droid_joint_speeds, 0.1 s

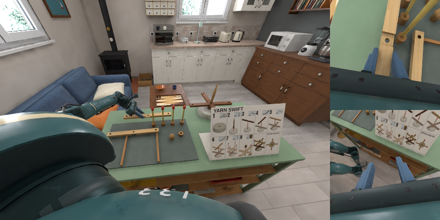R joints 65 64 -44 64 -62 99 -76, 500 -405 347, 12 73 -68, 99 -16 0, 48. L joints 32 62 -38 52 -65 65 -86, 494 507 85, 41 -50 -77, -77 -63 0, 29. Torso joints 435. Base. Head 34 40. Camera 100 47 622, 64 43 -64, 56 -83 0

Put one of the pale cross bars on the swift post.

[0.00, 0.00, 0.00, 0.00, 0.00, 0.00, 0.00, 0.57, 0.40, 0.09, -0.06, 0.20, -0.20, 0.22, 0.43, 1.00, 0.000, 0.000, 0.000, 0.00, 0.00, 0.00]
